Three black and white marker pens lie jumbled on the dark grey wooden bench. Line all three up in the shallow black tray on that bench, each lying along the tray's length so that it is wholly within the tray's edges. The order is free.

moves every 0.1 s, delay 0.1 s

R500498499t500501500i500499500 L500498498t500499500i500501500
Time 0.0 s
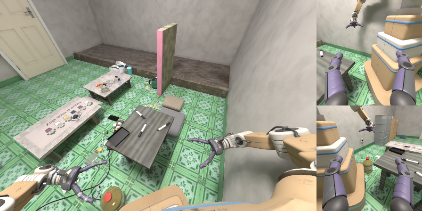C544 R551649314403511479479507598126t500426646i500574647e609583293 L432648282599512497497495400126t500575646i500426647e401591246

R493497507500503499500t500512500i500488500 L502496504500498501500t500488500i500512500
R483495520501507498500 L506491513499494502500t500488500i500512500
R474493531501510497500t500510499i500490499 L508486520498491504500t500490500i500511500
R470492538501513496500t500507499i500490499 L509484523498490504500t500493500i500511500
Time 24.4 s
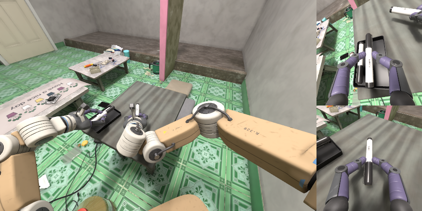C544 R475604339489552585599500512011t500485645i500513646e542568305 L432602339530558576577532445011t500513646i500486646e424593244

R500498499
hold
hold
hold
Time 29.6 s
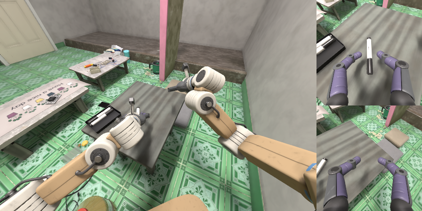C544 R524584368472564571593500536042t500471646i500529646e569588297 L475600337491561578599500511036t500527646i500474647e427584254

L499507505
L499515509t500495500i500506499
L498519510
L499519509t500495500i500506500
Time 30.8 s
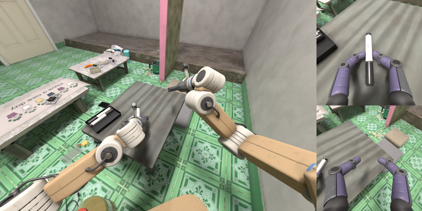C544 R524584368472564571593500536042t500471646i500529646e569588297 L475611343491561578599500511014t500515647i500484647e428584254

Lt500489495i500517492
hold
Li500516494
hold
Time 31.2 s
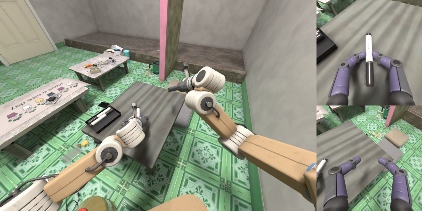C544 R524584368472564571593500536042t500471646i500529646e569588297 L475611343491561578599500511011t500514646i500486646e428584254

L499499499
L498499499
hold
hold
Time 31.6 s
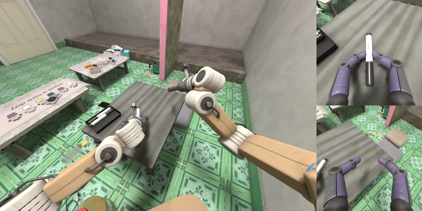C544 R524584368472564571593500536042t500471646i500529646e569588297 L474611343491561578599500511011t500514646i500486646e428584254

hold
L493488498500503501500
L487478498500507501500
L480476497500511502500
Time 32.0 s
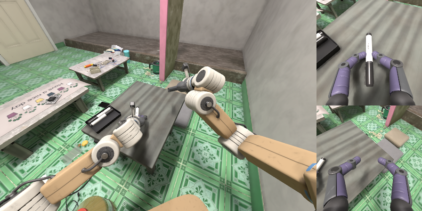C544 R524584368472564571593500536042t500471646i500529646e569588297 L472608342493561579600501508011t500514646i500486646e427585253

L475481497500515503500
L471485496501517504500
L469489496501516504500
L467492497501516504500
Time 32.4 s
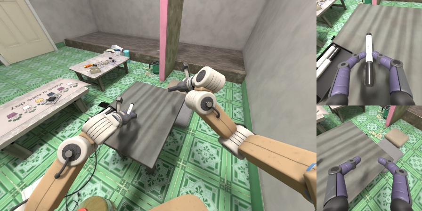C544 R524584368472564571593500536042t500471646i500529646e569588297 L462602341508561578599505486011t500514646i500486646e426593244

L467494497501516504500
L466497496501516504500e519494510
L467498496502517504500e495485519
L468499496502517504500e470482520
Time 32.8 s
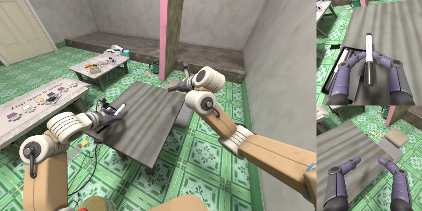C544 R524584368472564571593500536042t500471646i500529646e569588297 L449600340523561576592511463011t500514646i500486646e438596242

L467499496501516504500e447482512
L469502496501513503500e444485502
L471505496500510502500e455488497
L482503497500506501500e475493498
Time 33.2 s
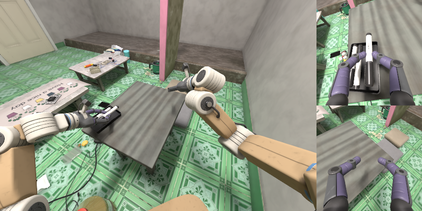C544 R524584368472564572593500536042t500471646i500529646e570588297 L437602338536560571581517444011t500514646i500486646e421590247

hold
hold
hold
hold
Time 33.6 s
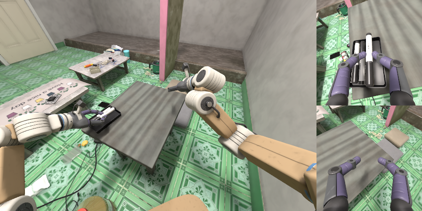C544 R524583368472564571593500536042t500471646i500529646e570588297 L434602338538561570579517442011t500514646i500486646e415588246

L500506499500499500500e497504494
L500513499e494507489
L499513499e494507489
L500509499t500492497i500512495e496504492
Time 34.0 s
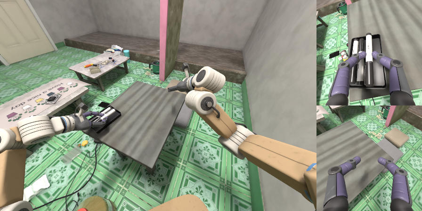C544 R524584368472564571593500536042t500471646i500529646e570588297 L434606338538561570580517442011t500514646i500486646e413589244

Lt500497499i500504499e498502495
Lt500501500i500499500
Lt500503500i500497500
hold
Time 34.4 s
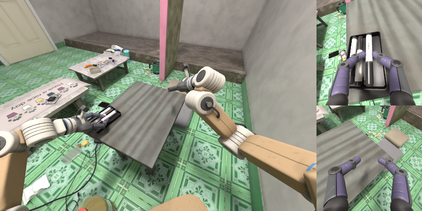C544 R524584368472564571593500536042t500471646i500529646e570588297 L434608338538561570580517442014t500515646i500485647e412590242

hold
hold
hold
Lt500501500
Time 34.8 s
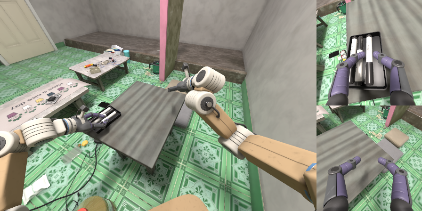C544 R524584368472564571593500536042t500471646i500529646e570588297 L434608338537561570580517442017t500517646i500483647e412590242

hold
hold
hold
L500495499
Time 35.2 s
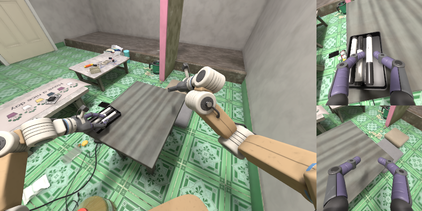C544 R524584368472564571593500536042t500471646i500529646e570588297 L434608338538561570580517442018t500518646i500483647e412590242

L499484498e489492503
L497471495t500506500i500494500e478484506
L493463490498500497500t500511500i500488500e469474507
L489457485496500494500t500510500e459464504
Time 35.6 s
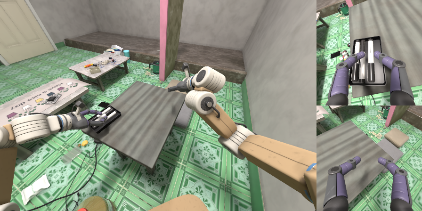C544 R524583368472564571593500536042t500471646i500529646e570588297 L433600337537560570580517443025t500521646i500480647e408587243

L486457480495500492500e453458497
L484463477494501492500e456460490
L484469477494501493500e464465488
L487475481496501495500e474473489
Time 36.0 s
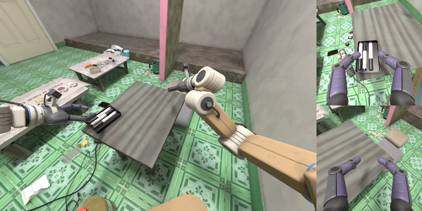C544 R524584368472564572593500536042t500471646i500529646e570588297 L427584329543561566581505442041t500529646i500471647e390572242

L492484488498500497500e486485493
Le496495498
hold
hold
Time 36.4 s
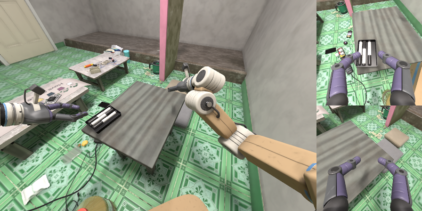C544 R524584368472564572593500536042t500471646i500529646e570588297 L424579325546561564582500442042t500529646i500471647e383565238

hold
hold
hold
hold
